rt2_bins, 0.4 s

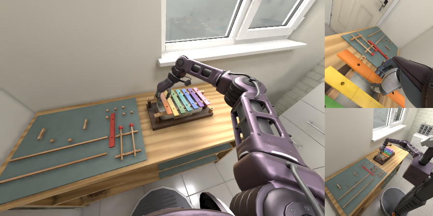R 559 -126 145, 2 1 -100, -5 100 0, 21, tips 12 23 105, 20 56 105, 5 57 105, -8 36 47, -18 35 43. Base. Head -13 47. Camera 129 -20 548, 66 -15 -74, -22 -97 0

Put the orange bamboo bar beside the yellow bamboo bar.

0 128 127 114 129 121 128 234 128 128 128 128 128 128 128 128 128 128 128 128 128 128 128 128 128 128 128 128
